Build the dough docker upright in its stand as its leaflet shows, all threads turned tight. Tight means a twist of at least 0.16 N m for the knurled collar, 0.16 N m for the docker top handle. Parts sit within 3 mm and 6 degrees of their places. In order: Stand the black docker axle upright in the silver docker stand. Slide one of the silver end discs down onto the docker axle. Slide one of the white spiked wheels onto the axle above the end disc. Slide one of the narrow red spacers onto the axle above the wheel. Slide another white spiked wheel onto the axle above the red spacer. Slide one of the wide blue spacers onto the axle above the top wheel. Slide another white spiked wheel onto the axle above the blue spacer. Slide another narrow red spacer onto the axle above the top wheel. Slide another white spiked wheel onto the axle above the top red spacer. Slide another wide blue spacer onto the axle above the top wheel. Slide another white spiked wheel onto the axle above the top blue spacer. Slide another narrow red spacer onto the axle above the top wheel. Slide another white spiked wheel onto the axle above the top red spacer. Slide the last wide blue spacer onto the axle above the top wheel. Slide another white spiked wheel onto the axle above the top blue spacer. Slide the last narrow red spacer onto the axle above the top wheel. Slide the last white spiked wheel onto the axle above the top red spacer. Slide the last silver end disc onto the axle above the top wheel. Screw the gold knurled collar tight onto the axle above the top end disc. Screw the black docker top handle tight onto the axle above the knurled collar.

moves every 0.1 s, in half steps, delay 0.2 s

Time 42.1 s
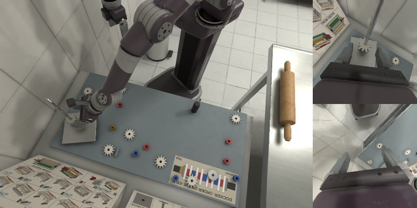C565 R466643404500600500561500420094e483527439 L431672318426567492490500599050e508582354

L598522468500498500500
L597526467500496500500
L597524467501496498500
L599524466501496498500
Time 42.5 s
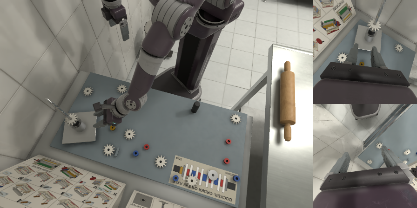C565 R466643404500600500561500420094e483527439 L452676311426566490487500599039e520581349

L599522466498496499500
L598524468498496499500
L597524467500496500500
L594524467501496498500
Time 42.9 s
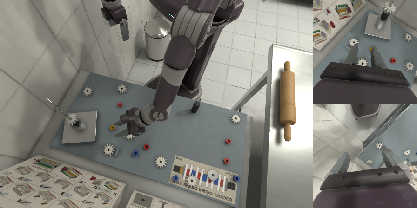C565 R466643404500600500561500420094e483527439 L471680304426567489485500599039e532583343

L587528469
L575530474498496499500
L547532485
L518532497
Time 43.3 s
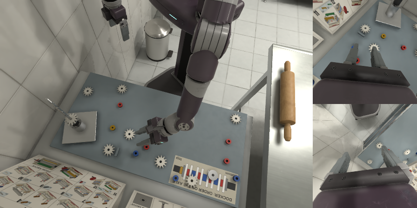C565 R466643404500600500561500420094e483527439 L491687296427567487483500598039e544589337

L504522501
L502510501
L502500501500500500500
L502498501
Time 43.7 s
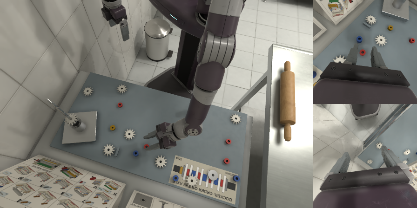C565 R466643404500600500561500420094e483527439 L495693295427567486482500598039e545594336

hold
hold
hold
hold
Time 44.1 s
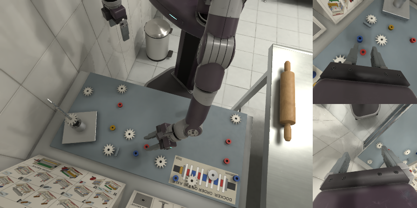C565 R466643404500600500561500420094e483527439 L495693295427567487482500598039e545594336

L499496504
hold
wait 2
L492514501
L483532499
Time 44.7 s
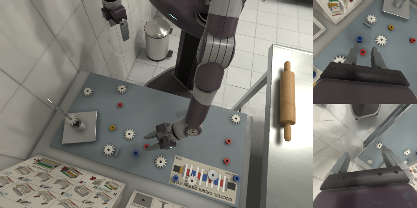C565 R466643404500600500561500420094e483527439 L495693295427567487482500598039e545594336

L484536500
L490530499
L496522502
L500518503
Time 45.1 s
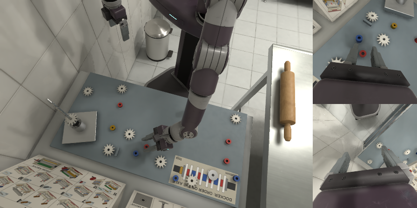C565 R466643404500600500561500420094e483527439 L492701294427567487482500598039e543602335

L502510501
L500506503500498500480
hold
hold
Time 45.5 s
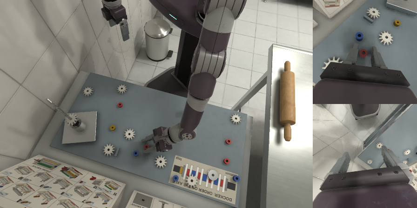C565 R466643404500600500561500420094e483527439 L492704294427567486481500598023e543605336

hold
R502500501498504499473 L502494501
R501512493495520490500 L500472503500500500496
R500526484492536485500 L496446505
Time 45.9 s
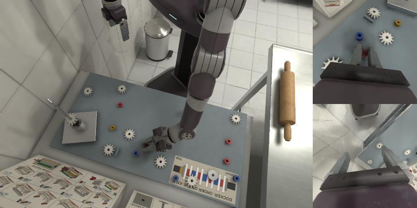C565 R466643404501600500560499420082e483527439 L492704294427567486481500598023e543605336

R501534480489546482500 L479426509500502500500
R501536477487550478500 L460416516500504500500
R499536476485552477500 L444414523
R501534477486552480500 L434418528500504500500
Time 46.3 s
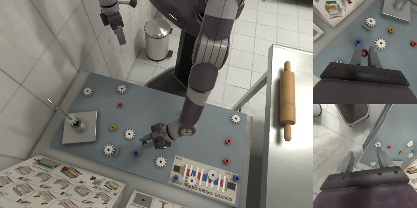C565 R467650399513599490529487405067e476533435 L488689296427567486482500598023e540591337

R501534477486552480500 L430420530502504501500
R499534476487552478500 L430422530502504501500
R498534475485552477500 L429422529502504501500
R496534473484552479500 L427422530500504500500
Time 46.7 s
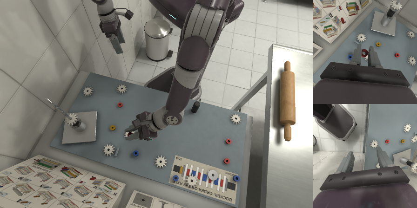C565 R466658393522594475488477404067e471541433 L473672301427567488483500599023e532576343

R495532475486552480500 L427422530500504500500
R497532476486550480500 L430422530502504501500
R497532476486552480500 L431422528502504501500
R496532473486552480500 L430420527499504502500
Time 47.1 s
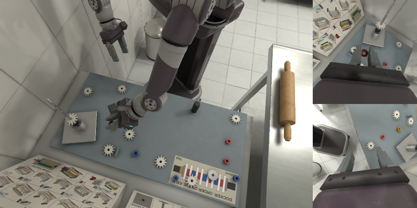C565 R465667386523586454443473422067e468552434 L455653308427567490486500599023e525563350

R495532475486552480500 L431422528499504502500
R494534476487552478500e498550493 L431424528
R494532476487552478500e499548489 L431424528500504500500e484476510
R494534476486552480500 L430424527e476470522
